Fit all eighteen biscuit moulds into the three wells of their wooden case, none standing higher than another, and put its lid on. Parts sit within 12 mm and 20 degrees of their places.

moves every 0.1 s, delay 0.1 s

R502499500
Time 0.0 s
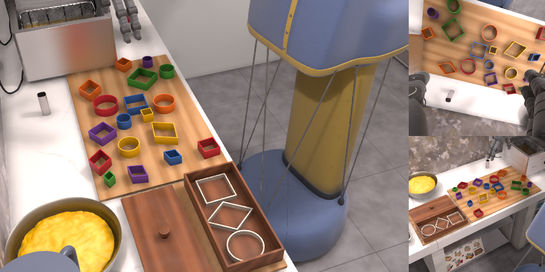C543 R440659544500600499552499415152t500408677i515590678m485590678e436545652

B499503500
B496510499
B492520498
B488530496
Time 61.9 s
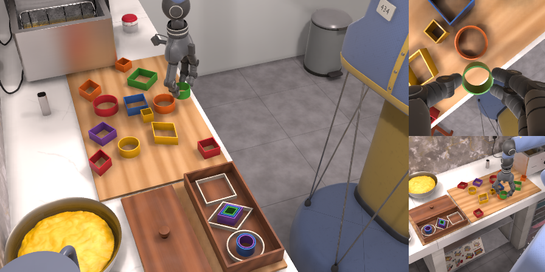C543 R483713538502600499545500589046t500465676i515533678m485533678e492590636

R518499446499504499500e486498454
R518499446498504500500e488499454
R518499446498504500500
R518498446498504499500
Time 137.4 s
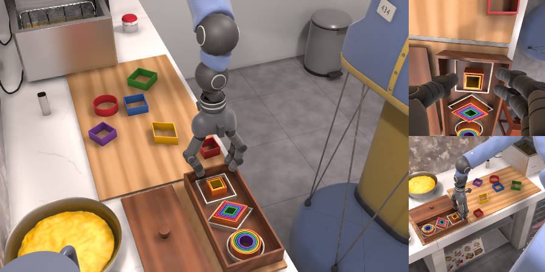C543 R505717464504599490593500537061t500458677i515541678m485541678e486589569

R495498550505496501500e500491531
R495501547505497501500e500494528
R496503543505497501500
R497507535505497501500
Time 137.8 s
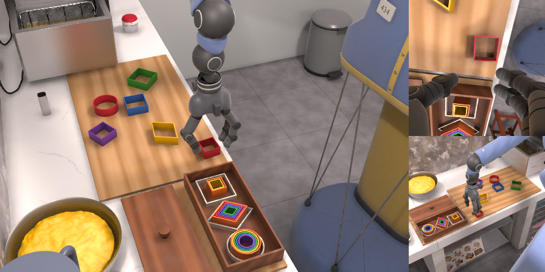C543 R503717485503600496591499541061t500457677i515541678m485541678e486585584

R498510525504498501500
R499510513
R500508505502499500500
hold
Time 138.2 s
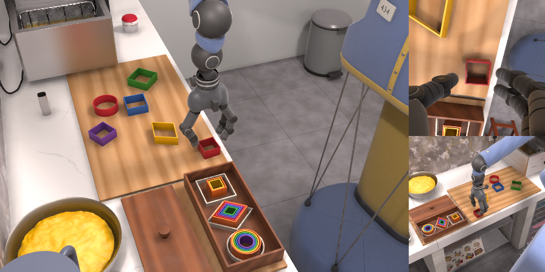C543 R501721494502600500590498544061t500457677i515541678m485541678e485586589

hold
hold
R502506500500501501500t500505500i500495500m500495500
R503513500500502501500
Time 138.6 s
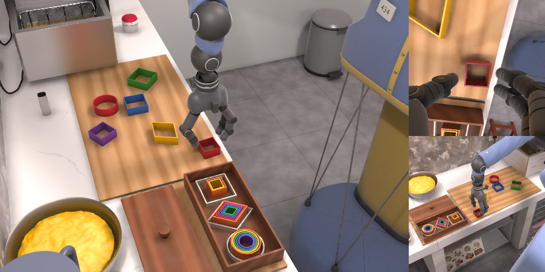C543 R501722494502600501590497544061t500458677i515541678m485541678e485586589

R503514500t500505500i500495500m500495500
R501510499t500505500i500495500m500495500
R501505500t500505500i500494500m500495500
Rt500505500i500494500m500495500
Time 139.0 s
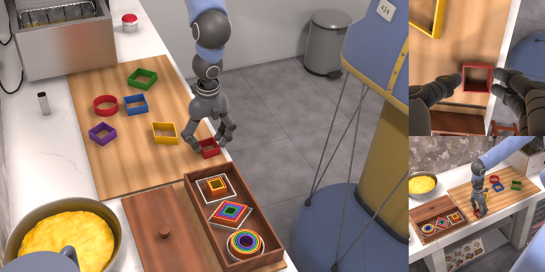C543 R502728494502600501591498542048t500464677i515534678m485535678e484590587

R502499500t500502500i500499500m500499500
Rt500505499i500497499m500497499
hold
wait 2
R501494499
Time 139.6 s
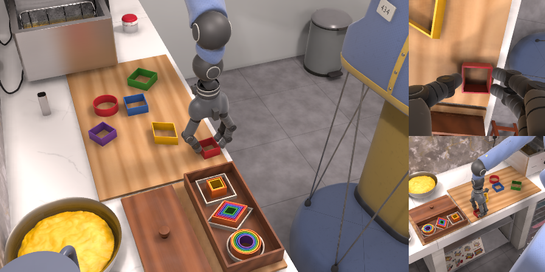C543 R502728494502600501590498542046t500465677i515533678m485533678e484591587

R501487499e502492503
R502477497499501500500e504487505
R503469491e505483503
R505470476498502501500e505486490
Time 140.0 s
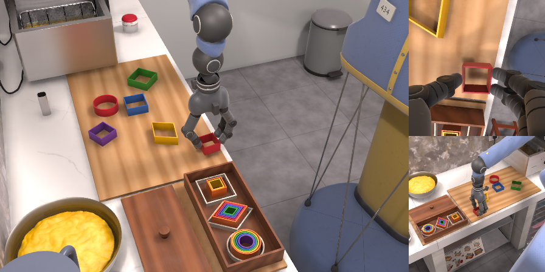C543 R502722493502600500591498542046t500465677i515533678m485534678e485587588

R507476461497503502500e504491476
R508486452497504502500e503497467
R508493448496504502500e502502464
R509499451496503502500e502507464
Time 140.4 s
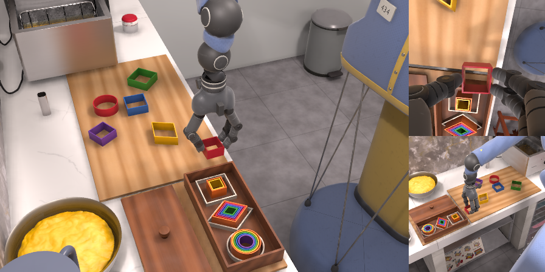C543 R505713474499600495593502537046t500465677i515533678m485534678e487582575

R509500455496503502500e502508468
R507503463496503501500e502509473
R505504472497502501500
R504506484
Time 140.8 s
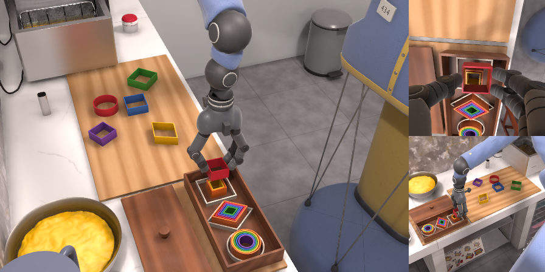C543 R507714459498600491594505533046t500465677i515533678m485534678e488584565

R502506494
R502504500499500501500
hold
hold
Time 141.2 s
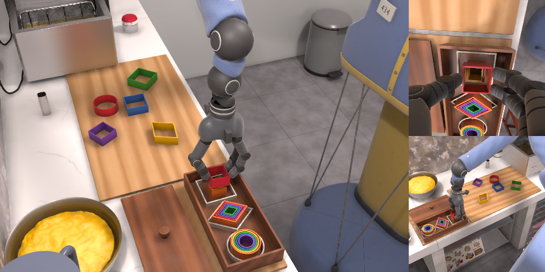C543 R507717457496599490594507533046t500465677i515533678m485534678e488586561

R501499499
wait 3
R501499500
hold
hold
R501499499499500500500
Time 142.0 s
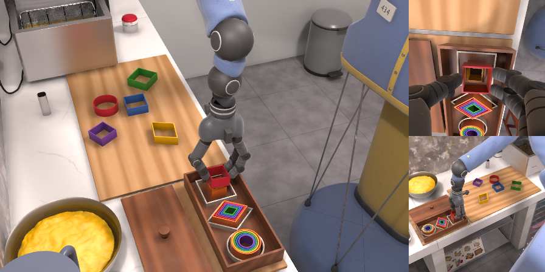C543 R507717456496599490594507533046t500465677i515533678m485534678e488586561

R501500499499500501500
R501502498
R501504497
R500504495502500499500
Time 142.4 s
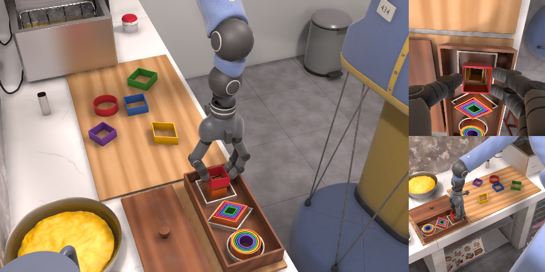C543 R507718456496599489594508533046t500465677i515533678m485534678e488587561

R499504495505500498500
R499506496507500497500
R499508498507500497500
R500510499506500498500
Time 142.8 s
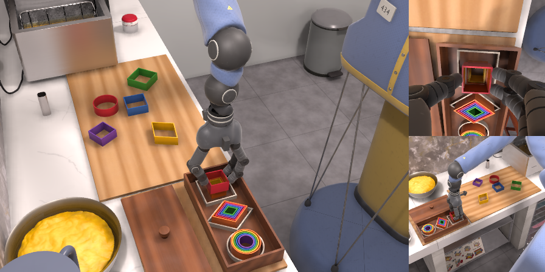C543 R506720455499600495594503533046t500465677i515533678m485534678e489588555

R500511500
R501509500
R501506500500500500500
hold
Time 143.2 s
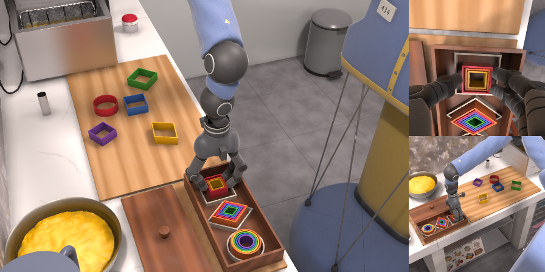C543 R506725454501600500594499533046t500465677i515533678m485534678e489592551

hold
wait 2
Rt500502500i500499500m500499500
Rt500499500i500499500m500499500
Rt500498500i500502500m500502500
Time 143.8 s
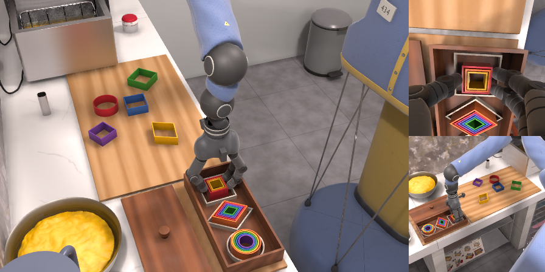C543 R506726454501600500594499533048t500463677i515534678m485534678e489592551

Rt500497500i500503500m500503500
Ri500504500m500504500
Rm500502500
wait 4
R502494500t500492500i500507500m500508500
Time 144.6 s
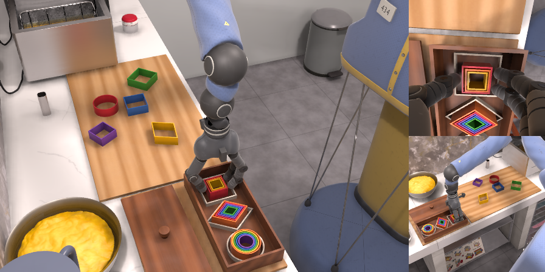C543 R506726454501600500594499533054t500461677i515537678m485537678e489592551

R501488500t500490500i500510500m500510500
R495480504500499500500m500509500
R487477509501498500500e501484512
R474482517501495500500e499486520
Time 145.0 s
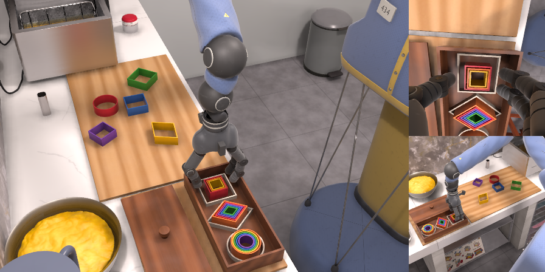C543 R504720456501600500594499534072t500452677i515546678m485546678e489589552

R463490524500493500500e496492527
R457496529500492499500e494497531
R456498530500492500500e495497528
R457499529500492500500
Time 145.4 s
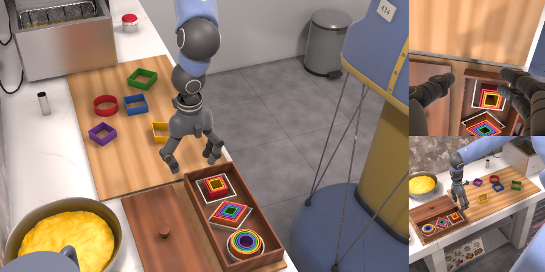C543 R488717466502600501590498544073t500452677i515547678m485547678e488584563

R457499529500492500500
R457499529501492500500
R457498529500492501500
R457498529500492501500e495508522
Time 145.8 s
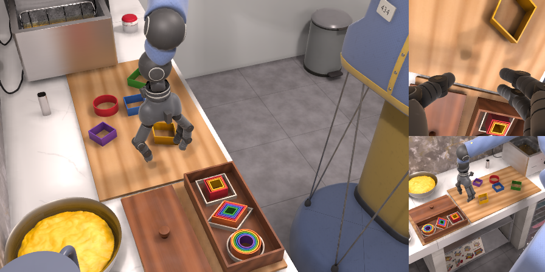C543 R467717481502600501583498555073t500452677i515547678m485547678e486584577

R456498529500492501500e494513522
R457499529500492500500e495512518
R457499529500492500500e496510515
R457498528500492501500e495515515
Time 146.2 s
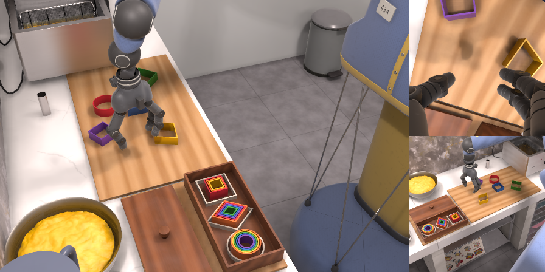C543 R448717493502600501576498565073t500452677i515547678m485547678e485587586

R457499529501492501500e495516513
R459501528501492501500e497511507
R463502525500493501500e498507503
R470506520500494501500
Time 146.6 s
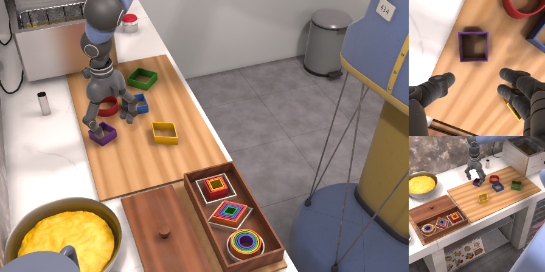C543 R430718506502600501568498574073t500452677i515547678m485547678e484591591

R478508515500496501500e496514500
R488509508500497501500e495519500
R496507503500498501500e495519500
R500504501
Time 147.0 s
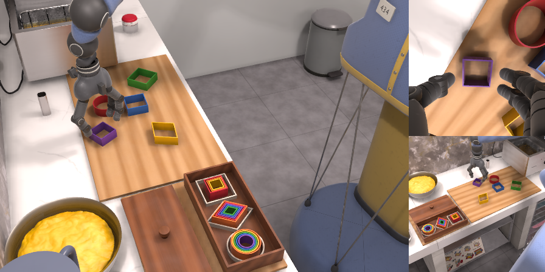C543 R423721510502600501564498577073t500452677i515547678m485547678e483595592

hold
hold
hold
hold
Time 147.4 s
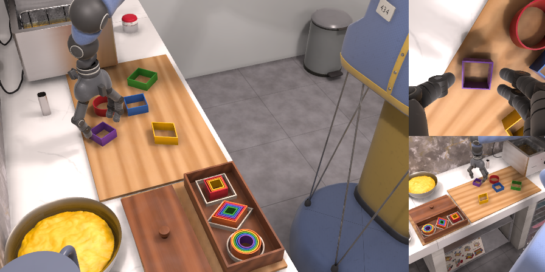C543 R423722510501600501564498577073t500452677i515547678m485547678e482597593

R502502499t500504500i500496500m500496500
R502505499t500505500i500495500m500495500
R502510499500499500500t500505500i500495500m500495500
R502512500t500506500i500495500m500495500
R502510500t500506500i500495500m500495500
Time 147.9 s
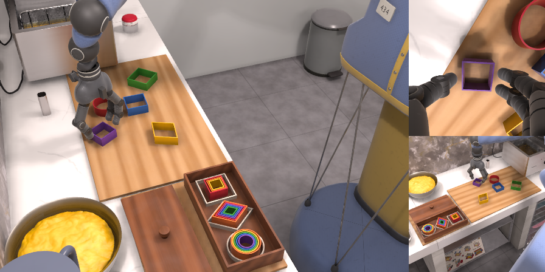C543 R423725510501600501563498577065t500456677i515543678m485543678e482599593

R501505500t500506500i500494500m500495500
R501501500t500506500i500494500m500495500
Rt500502499i500499499m500499499
Rt500505498i500497499m500497499
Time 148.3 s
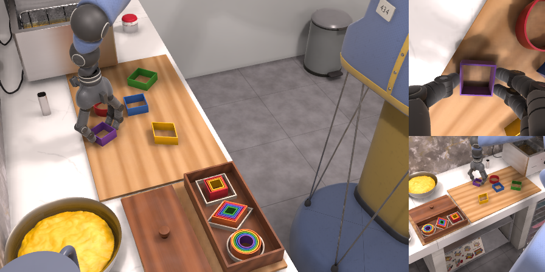C543 R423728510501600501563498577055t500461678i515538679m485538678e481601592

hold
hold
hold
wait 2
R502498499
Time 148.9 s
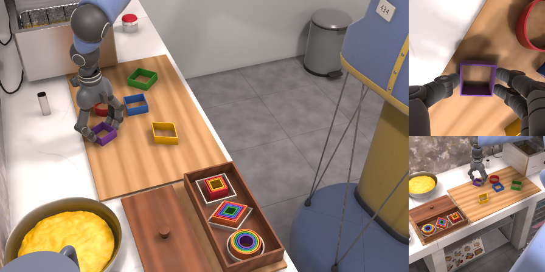C543 R423728510501600501563498577054t500462676i515539678m485539678e481601592

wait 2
R501498500
hold
R501495500
R502490500
R503481499500501500500
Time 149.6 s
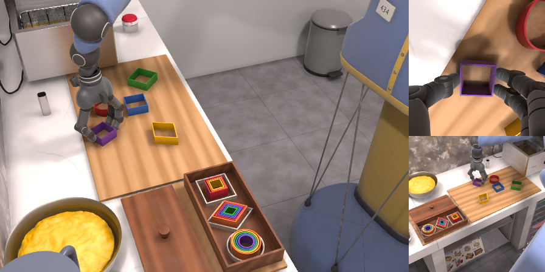C543 R423728510501600501563498577054t500462676i515539678m485539678e481600593

R506471497500502499500
R515468490500504499500
R529471480500506499500
R539481474500508498500
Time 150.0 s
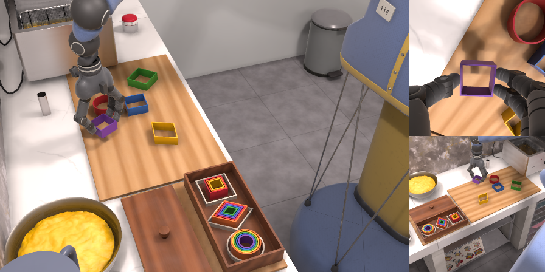C543 R426718508502600501566498575054t500462676i515539678m485539678e482595594

R544490470500508497500e500499487
R546497470500508497500e500500487
R546499469500508498500
R546499470500508498500
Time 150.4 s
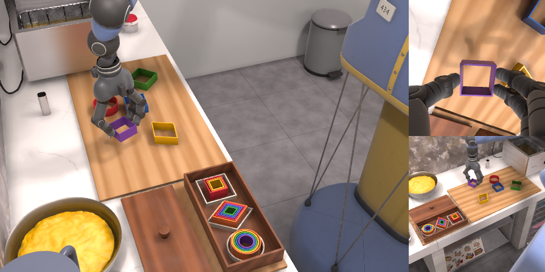C543 R443713496505600500574496567054t500462676i515539678m485539678e483593591

R546498470500508497500
R546499470500508497500
R546499470500508497500
R545498470500508497500e499508481
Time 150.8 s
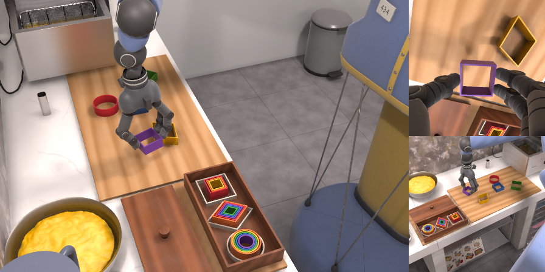C543 R462713483508600500581494558054t500462676i515539678m485539678e483595585

R545499470499508498500e501503479
R546499469500508498500e504493475
R546498470500508497500e505493474
R545499471500508497500e503501476
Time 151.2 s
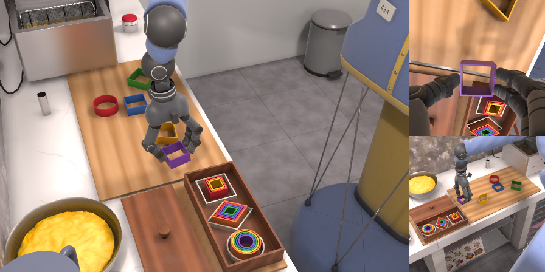C543 R484713469511599498588491546054t500462676i515539678m485539678e484593572

R542501473500507498500e502507477
R536502476500506498500
R530503480500505498500
R520506487500504498500
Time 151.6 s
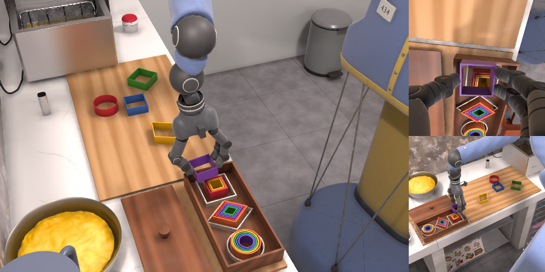C543 R500714458514599497592488537054t500462676i515539678m485539678e485596563

R510507494
R503506499
R501502500499500500500
hold
